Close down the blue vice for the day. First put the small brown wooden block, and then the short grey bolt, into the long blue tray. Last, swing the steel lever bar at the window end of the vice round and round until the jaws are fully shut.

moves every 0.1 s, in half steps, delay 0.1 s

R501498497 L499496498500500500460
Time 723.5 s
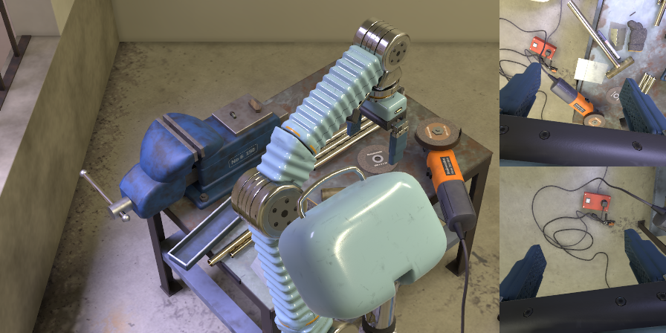C545 R619785493500600500434500575094e602756421 L543768528500600500434500575094e495750479

L494502509502496499460
R499496498 L483512526503488501460
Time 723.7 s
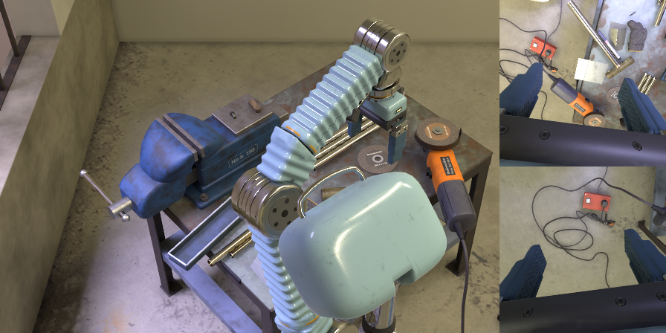C545 R619785493500600500434500575094e602756421 L542768528500600500433500575083e495750479

R499496498 L471522545504478500460
L461532563506472499500
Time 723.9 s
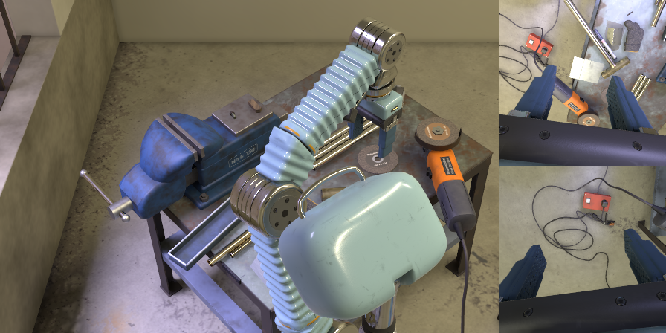C545 R619785493500600500434500575094e602756421 L540770532500600501430499571054e494750479

L452538576509466499500
L449540582511464498500
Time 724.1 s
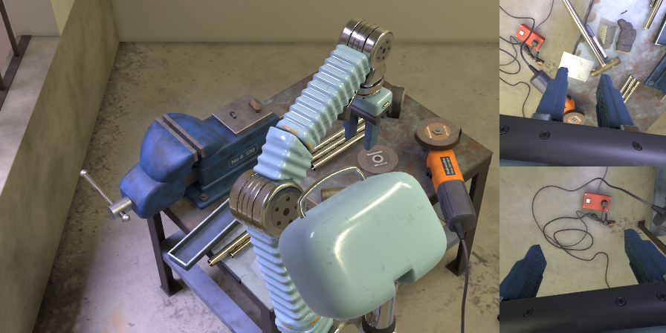C545 R619785493500600500434500575094e602756421 L536774539500600503422498563036e494750479

L448540583511464498500
L448540583511464498500
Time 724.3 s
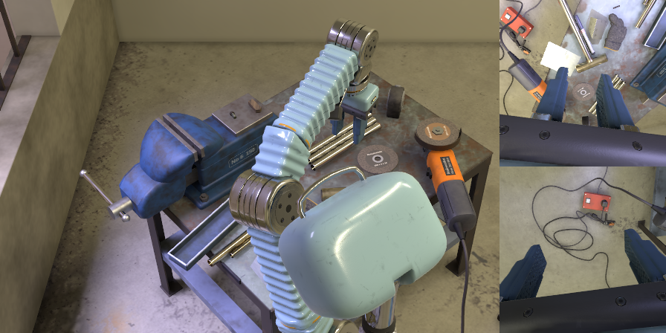C545 R619785493500600500434500575094e602756421 L531778547500600506415497552036e494750479

L449540585509462499500
L449540582511462498500
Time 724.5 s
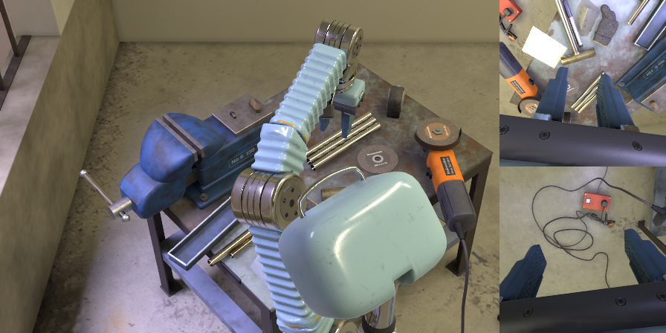C545 R619785493500600500434500575094e602756421 L525783556500600509409496540036e495751481

L449540582512464500500
L449538582512464500500
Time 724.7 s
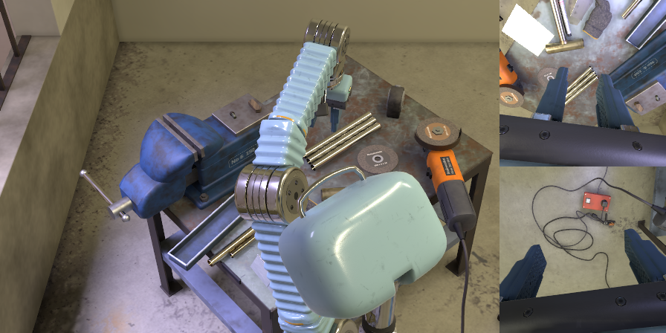C545 R619785493500600500434500575094e602756421 L520788565499599512404495527036e496751484

L450540584509464499500
L449542585511462498500
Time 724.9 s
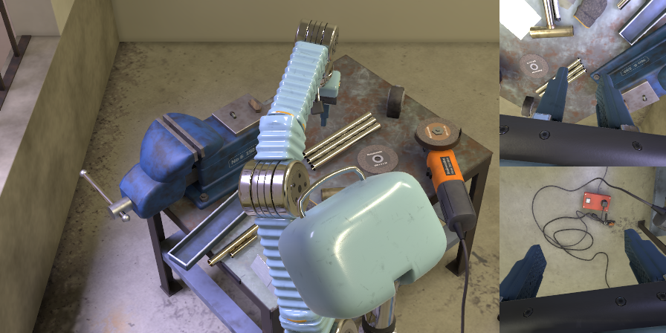C545 R619785493500600500434500575094e602756421 L515792574497599515401495515036e497752488

L449540585511462498500
L448540583511462498500
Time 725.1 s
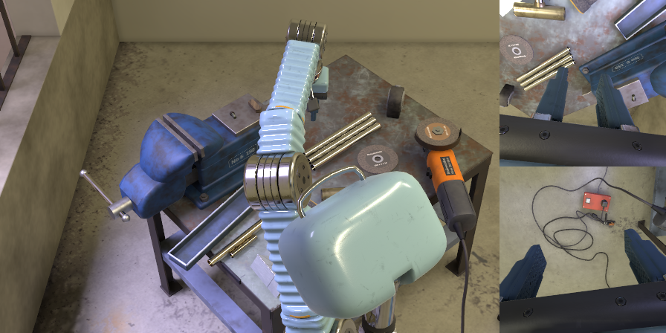C545 R619785493500600500434500575094e602756421 L509797582495598517400495501036e498753493

L448540583512464500500
L448540583512464500500
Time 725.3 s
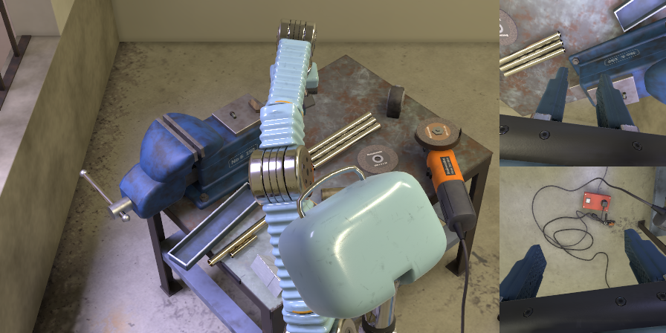C545 R619785493500600500434500575094e602756421 L504801591494598519401496488036e500756499

L448538583511464498500
L449540582509464499500
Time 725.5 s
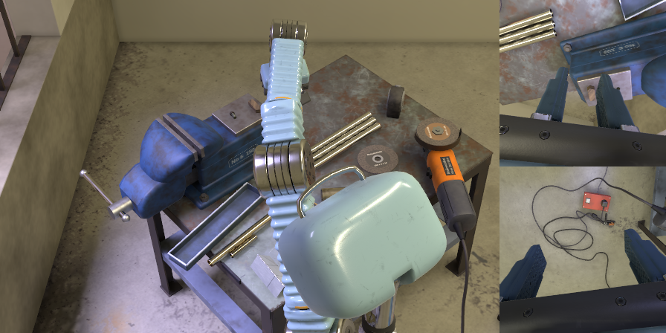C545 R619785493500600500434500575094e602756421 L498806600491597521403497475036e501759506

L453536577509466499500
L461532566509470499500
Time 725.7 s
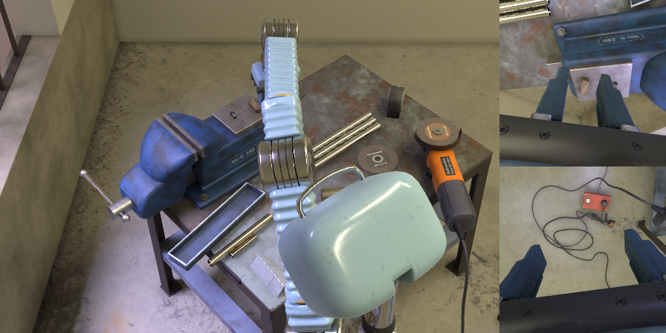C545 R619785493500600500434500575094e602756421 L493810608489597522407498463036e502764514

L468524552509476499500
L476516538507482500500
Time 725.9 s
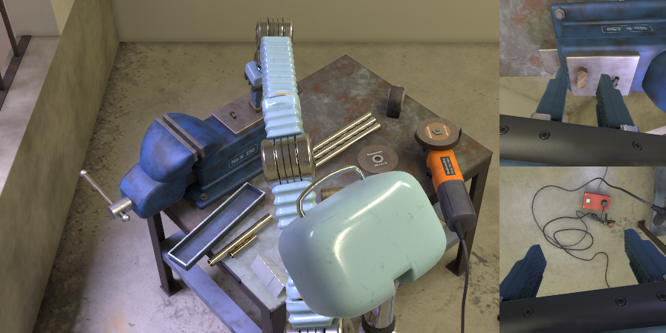C545 R619785493500600500434500575094e602755421 L489814615487596524411499454036e503769521

L486506523504490500500
L494500509
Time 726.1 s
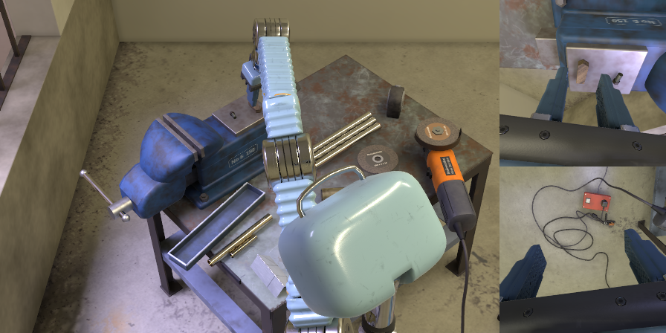C545 R619785493500600500434500575094e602755421 L487816618485596525414500449036e503773525

hold
hold
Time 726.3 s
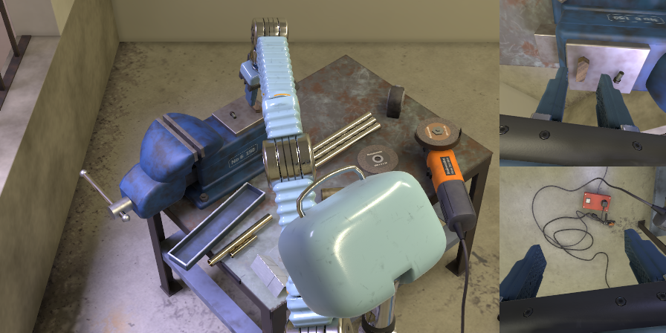C545 R619785493500600500434500575094e602755421 L486816619485596525414500448036e503775526

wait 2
L501494497
L501492497
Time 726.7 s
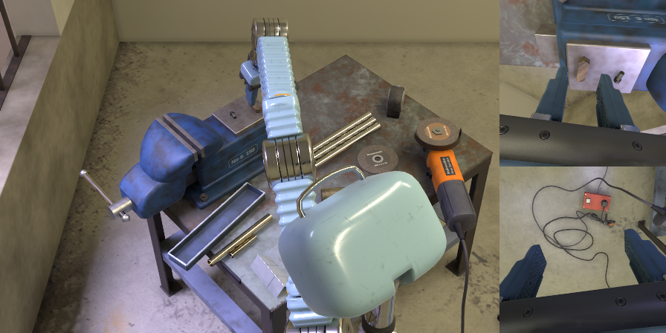C545 R619785493500600500434500575094e602756421 L486816619485596525414500448036e503775526

hold
hold
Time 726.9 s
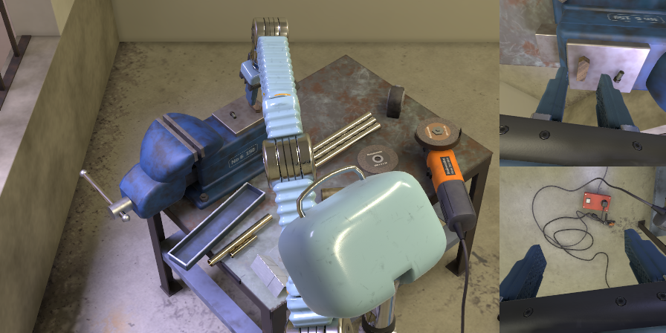C545 R619785493500600500434500575094e602756421 L486815619485596525414500448036e503775526

hold
L494508509500498500500
L487522517
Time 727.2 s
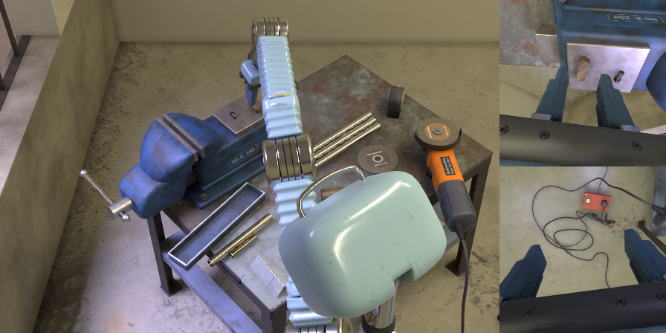C545 R619785493500600500434500575094e602756421 L486815619485596525414500448036e503775526

L485538521501498502500
L487540517501498502500
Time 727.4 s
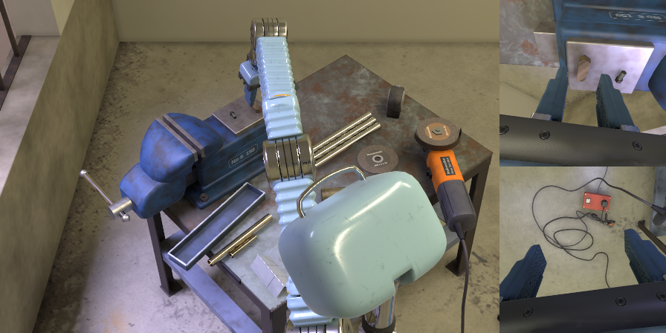C545 R619785493500600500434500575094e602756421 L485819621485596525415500448036e503778529

L492536510
L498526504
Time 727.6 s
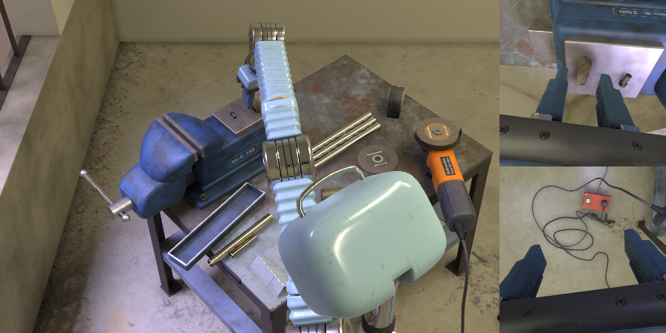C545 R619785493500600500434500575094e602756421 L484823623484596525415500447036e503779530

L499510498
hold
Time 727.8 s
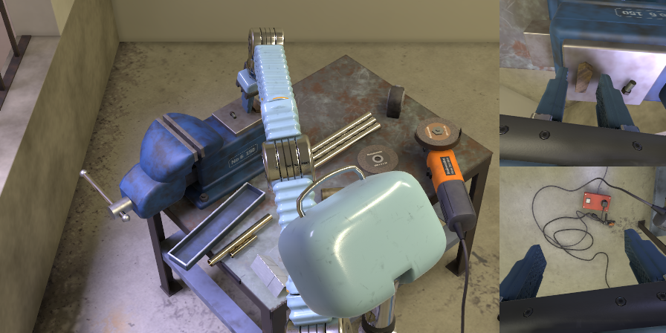C545 R619785493500600500434500575094e602756421 L483826624484596525415500447036e503780530

hold
hold
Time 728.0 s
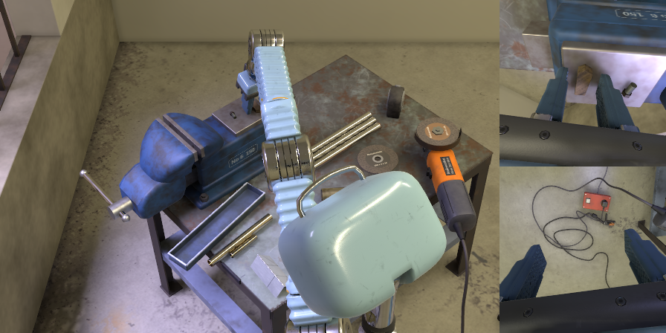C545 R619785493500600500434500575094e602755421 L483826623484596525415500447036e503779530

L502496499500498500464
hold
L501496497500500500500
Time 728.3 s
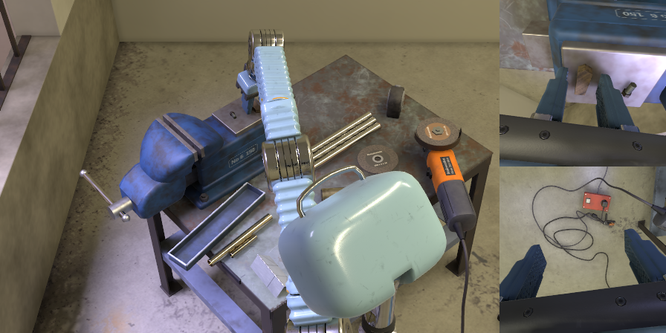C545 R619785493500600500434500575094e602756421 L483826623484596525416500446036e503780530

hold
L499496498
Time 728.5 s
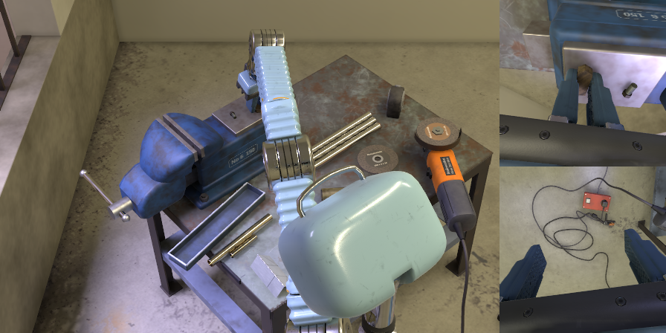C545 R619785493500600500434500575094e602756421 L483827623484596524416499446015e503780530

hold
L501494497
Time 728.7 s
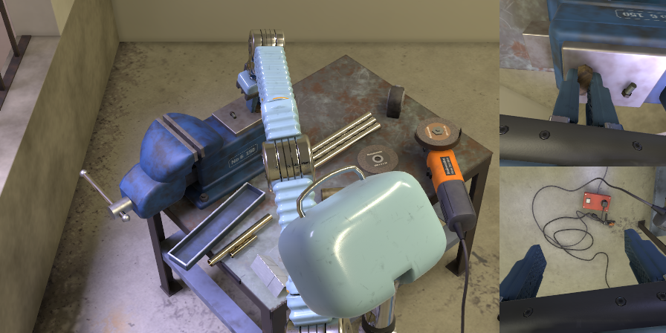C545 R619785493500600500434500575094e602756421 L483826623484596524416500446015e503780530

L499476491
L496460481
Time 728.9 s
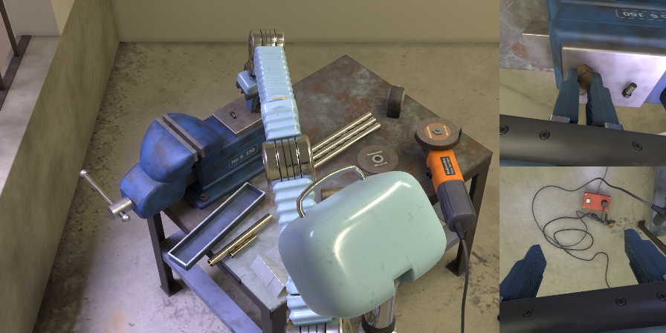C545 R619785493500600500434500575094e602756421 L483826623484596524416500446015e503780530

L490464452500496500500
L487480421500494500500
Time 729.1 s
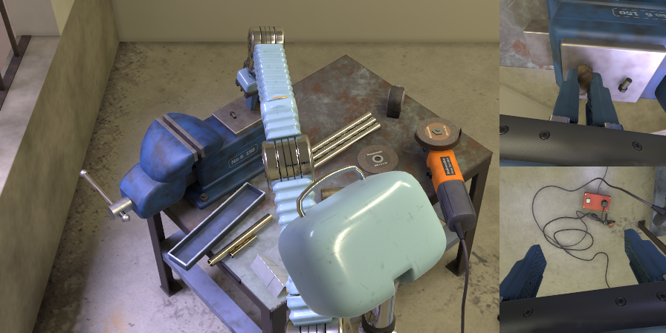C545 R619785493500600500434500575094e602756421 L483822621484596525416500446015e502775526

L484492400
L482500394499496498500
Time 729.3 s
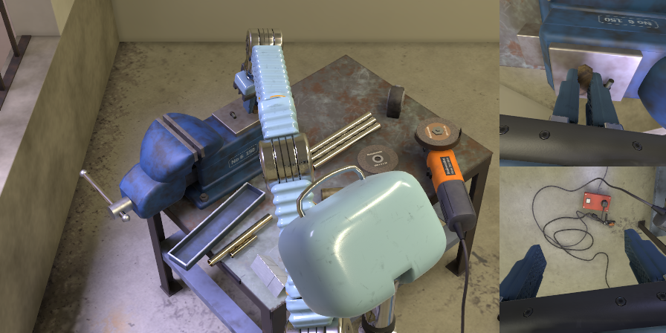C545 R619785493500600500434500575094e602756421 L482821615483595524417500445015e502770521

L481506395499494498500
L482514397497494499500
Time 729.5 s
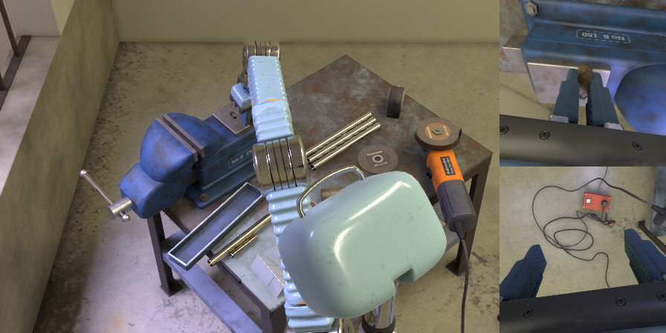C545 R619785493500600500434500575094e602756421 L480821604483595525417500444015e499762510

L483532403498494501500
L486552415498494501500
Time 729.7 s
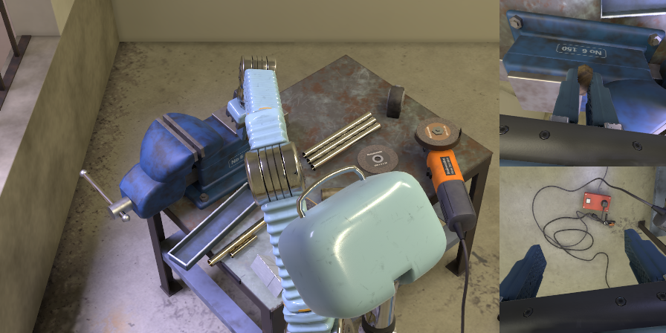C545 R619785493500600500434500575094e602756421 L478823593483595524419500442015e497757500

L487572433499494498500
L492580451499496498500
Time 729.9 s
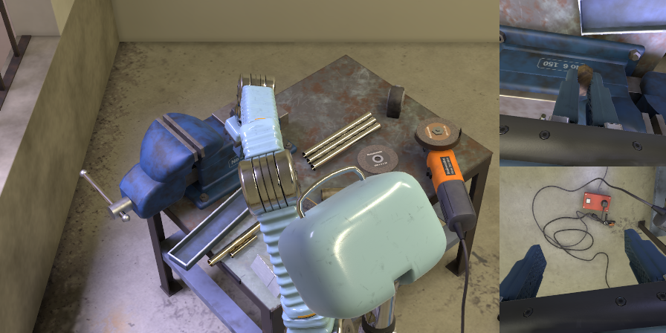C545 R619785493500600500434500575094e602756421 L476828584482595524420500440015e495754493

L494576466
L496568474500496500500
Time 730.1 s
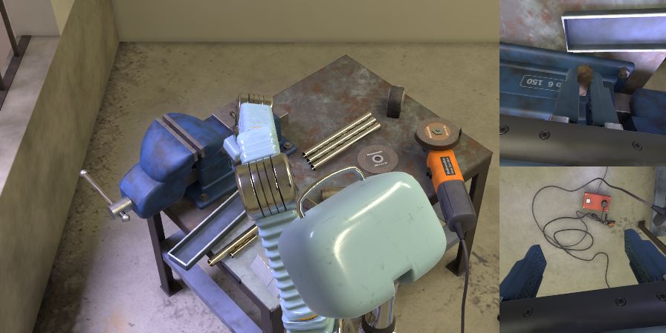C545 R619785493500600500434500575094e602756421 L475837579482596523421500439015e494753491

L497552483
L498534489
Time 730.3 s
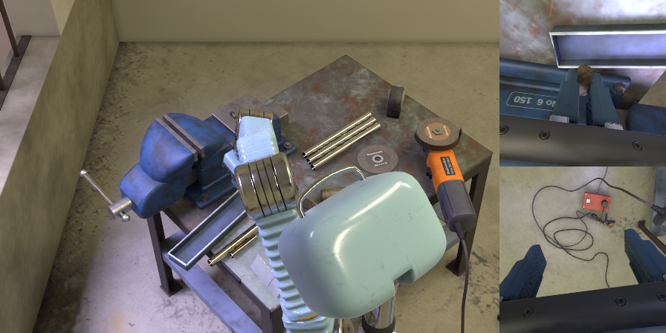C545 R619785493500600500434500575094e602756421 L475845577482596523421500438015e494754491

L499516494
hold
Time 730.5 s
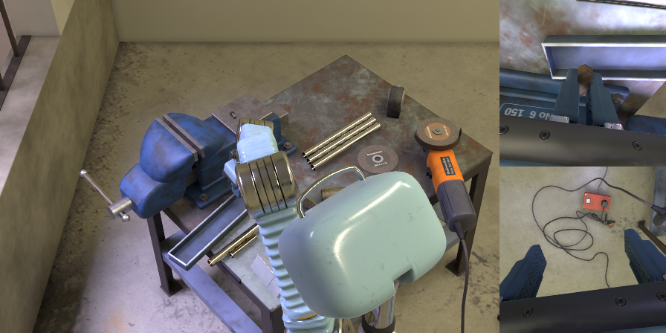C545 R619785493500600500434500575094e602756421 L475850575482596523422500438015e494754492

hold
hold
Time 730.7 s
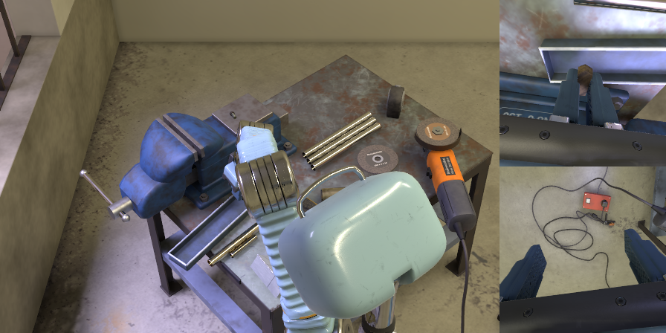C545 R619785493500600500434500575094e602756421 L475850575482596523422500438015e494754492

L502514499500496500500
L501532497500494500500
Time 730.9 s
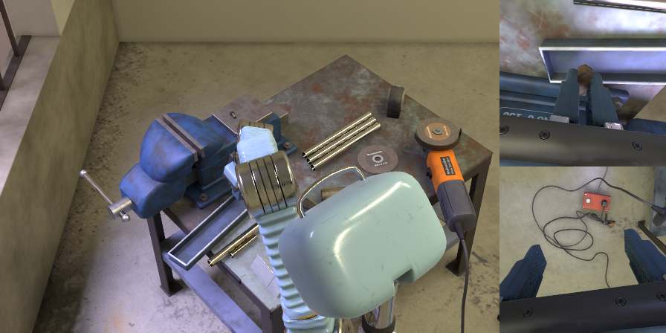C545 R619785493500600500434500575094e602756421 L475850575482596523422500437015e494754492

L501538497500492500500
L501530497500494500500
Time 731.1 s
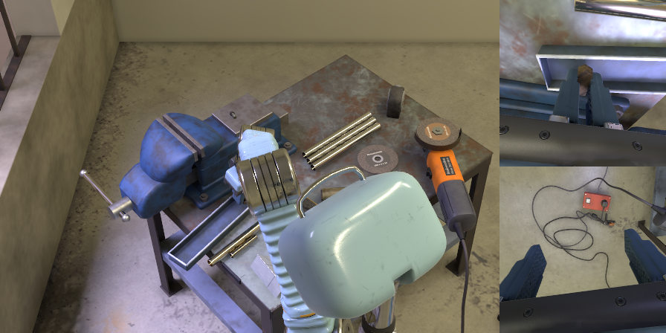C545 R619785493500600500434500575094e602756421 L475855575481596522424500435015e495755495

L501516497
L499502498
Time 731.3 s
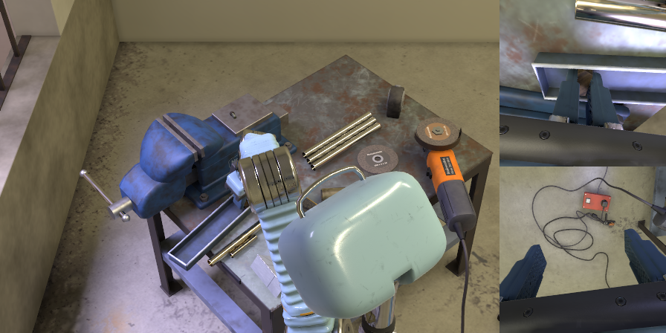C545 R619785493500600500434500575094e602756421 L475858575480596521425500434015e495756497

hold
hold
L499496498500500500510
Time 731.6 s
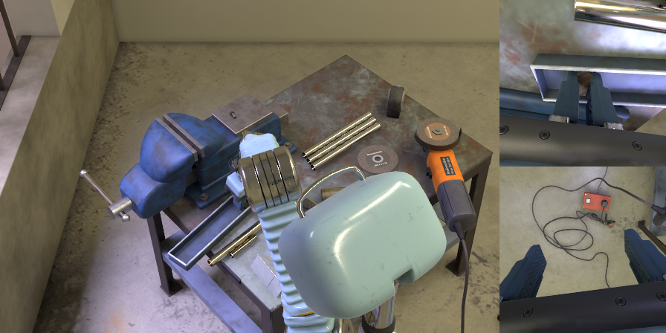C545 R619785493500600500434500575094e602756421 L475858575481596522425500434015e495756497

L501496497500500500508
hold
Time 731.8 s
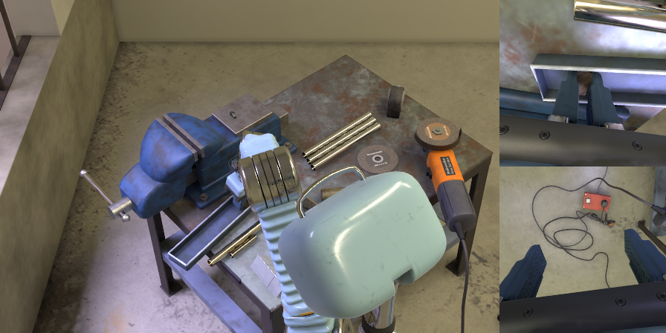C545 R619785493500600500434500575094e602756421 L475858575481596521425500434022e495756497

hold
L500486500
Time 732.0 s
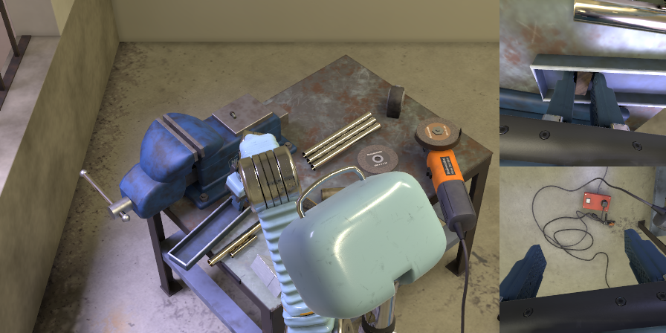C545 R619785493500600500434500575094e602756421 L475858575480596521425500434023e495756497

L500466500
L499438503500502500500
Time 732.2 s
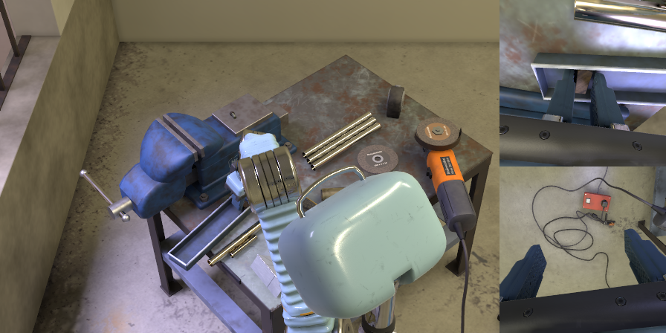C545 R619785493500600500434500575094e602756421 L475857575480596521425499434023e495756497

L499416505500506500500
L499402510500510500500
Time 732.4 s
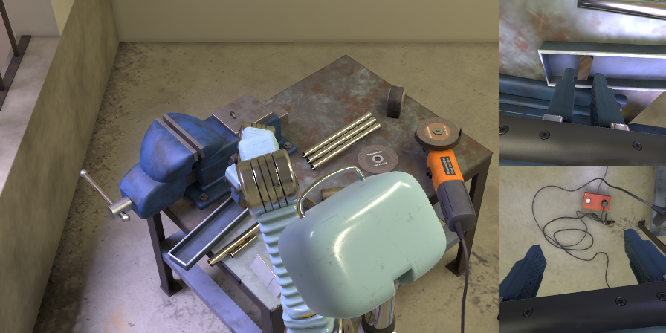C545 R619785493500600500434500575094e602756421 L475850576481596522424499435023e494755494

L500396512499514498500
L499398522499514498500
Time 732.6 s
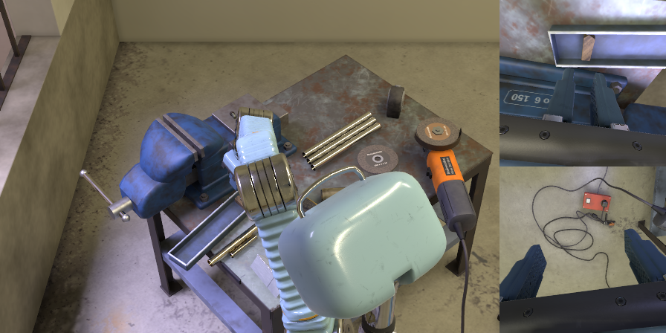C545 R619785493500600500434500575094e602756421 L475840577482596522422500438023e494753490

L498402536499516498500
L497416556497516499500
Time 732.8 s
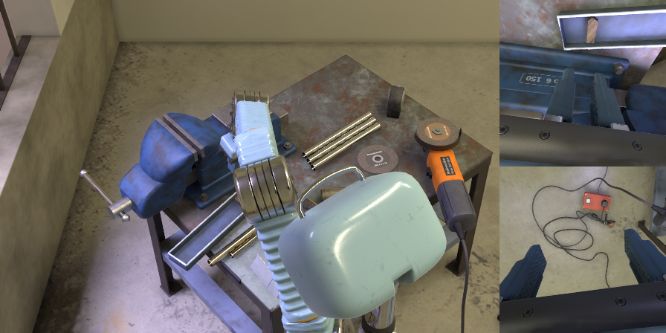C545 R619785493500600500434500575094e602756421 L475829579484596523419500442023e494753488

L495434576497518499500
L492454591500518500500
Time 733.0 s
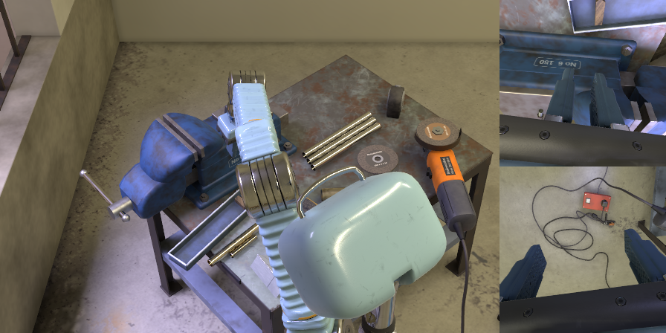C545 R619785493500600500434500575094e602756421 L474821586486596523415500447023e494754492

L491472597500516500500
L492484594500512500500e507560601
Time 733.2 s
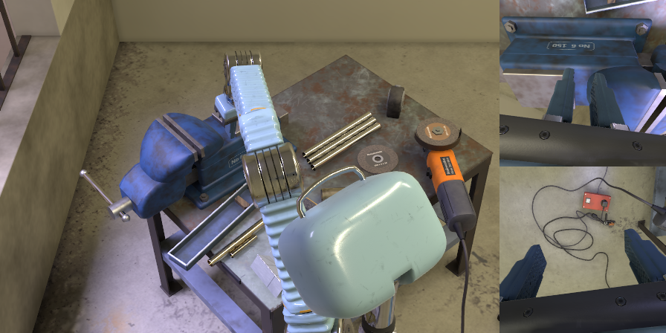C545 R619785493500600500434500575094e602756421 L473816598488597523411500454023e497760506

L493494584500510500500
L491496566502508499500
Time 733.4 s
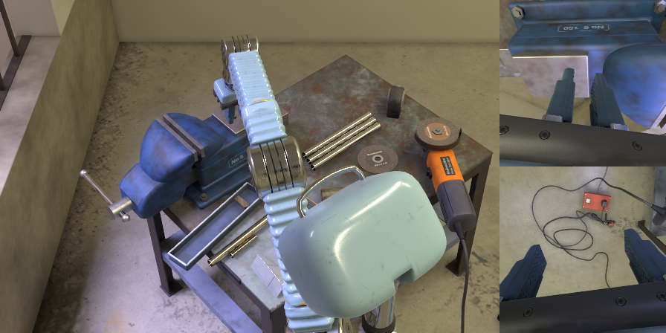C545 R619785493500600500434500575094e602755421 L473816605489597523410500456023e497763511

L495498550502508499500
L495498531
